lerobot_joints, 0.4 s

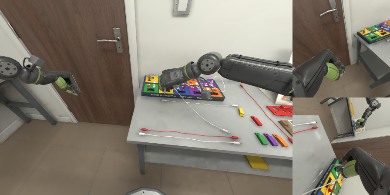R joints 105 38 -100 97 111 -40 -59, 539 -41 138, 53 11 -84, -19 98 1, 0, tips 17 37 124, 16 58 125, 7 45 64, -10 43 57, -22 41 52. L joints 101 86 -89 105 100 -58 26, 466 365 144, 1 -40 -92, -100 0 -1, 0, tips 14 -39 123, 18 -50 125, 6 -44 68, -10 -41 61, -21 -40 55. Torso joints 241. Base. Head 6 42. Camera 105 10 467, 74 7 -67, 10 -100 0
{"right_j1.pos": 105.3, "right_j2.pos": 38.4, "right_j3.pos": -100.0, "right_j4.pos": 97.2, "right_j5.pos": 111.2, "right_j6.pos": -40.2, "right_j7.pos": -59.1, "right_grip.pos": 0, "right_thumb_x.pos": 16.6, "right_thumb_y.pos": 36.6, "right_thumb_z.pos": 123.7, "right_index_x.pos": 16.2, "right_index_y.pos": 58.0, "right_index_z.pos": 124.8, "right_middle_x.pos": 6.8, "right_middle_y.pos": 45.2, "right_middle_z.pos": 63.9, "right_ring_x.pos": -10.0, "right_ring_y.pos": 42.8, "right_ring_z.pos": 57.0, "right_little_x.pos": -21.9, "right_little_y.pos": 41.4, "right_little_z.pos": 51.9, "left_j1.pos": 101.0, "left_j2.pos": 85.9, "left_j3.pos": -88.9, "left_j4.pos": 105.3, "left_j5.pos": 100.3, "left_j6.pos": -58.3, "left_j7.pos": 26.1, "left_grip.pos": 0, "left_thumb_x.pos": 14.0, "left_thumb_y.pos": -38.5, "left_thumb_z.pos": 123.1, "left_index_x.pos": 18.0, "left_index_y.pos": -49.6, "left_index_z.pos": 125.1, "left_middle_x.pos": 6.5, "left_middle_y.pos": -43.5, "left_middle_z.pos": 68.1, "left_ring_x.pos": -9.6, "left_ring_y.pos": -41.5, "left_ring_z.pos": 60.8, "left_little_x.pos": -21.5, "left_little_y.pos": -39.8, "left_little_z.pos": 55.1, "t1.pos": 241.1, "forward.pos": 0.0, "left.pos": 0.0, "turn_left.pos": 0.0, "pan.pos": 5.7, "tilt.pos": 42.0}

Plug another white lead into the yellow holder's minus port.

{"right_j1.pos": 96.5, "right_j2.pos": 25.5, "right_j3.pos": -91.1, "right_j4.pos": 65.1, "right_j5.pos": 118.4, "right_j6.pos": -50.8, "right_j7.pos": -80.1, "right_grip.pos": 0, "right_thumb_x.pos": 17.5, "right_thumb_y.pos": 49.9, "right_thumb_z.pos": 118.6, "right_index_x.pos": 18.0, "right_index_y.pos": 43.9, "right_index_z.pos": 119.9, "right_middle_x.pos": 6.8, "right_middle_y.pos": 45.2, "right_middle_z.pos": 62.9, "right_ring_x.pos": -10.1, "right_ring_y.pos": 43.0, "right_ring_z.pos": 56.5, "right_little_x.pos": -21.9, "right_little_y.pos": 41.4, "right_little_z.pos": 51.1, "left_j1.pos": 100.1, "left_j2.pos": 83.0, "left_j3.pos": -88.3, "left_j4.pos": 108.2, "left_j5.pos": 99.4, "left_j6.pos": -57.8, "left_j7.pos": 28.0, "left_grip.pos": 0, "left_thumb_x.pos": 14.2, "left_thumb_y.pos": -42.8, "left_thumb_z.pos": 122.5, "left_index_x.pos": 17.9, "left_index_y.pos": -51.5, "left_index_z.pos": 125.0, "left_middle_x.pos": 6.4, "left_middle_y.pos": -43.5, "left_middle_z.pos": 68.7, "left_ring_x.pos": -9.7, "left_ring_y.pos": -40.8, "left_ring_z.pos": 60.6, "left_little_x.pos": -21.0, "left_little_y.pos": -39.7, "left_little_z.pos": 55.7, "t1.pos": 241.8, "forward.pos": 0.0, "left.pos": -0.1, "turn_left.pos": 0.0, "pan.pos": 5.7, "tilt.pos": 42.0}
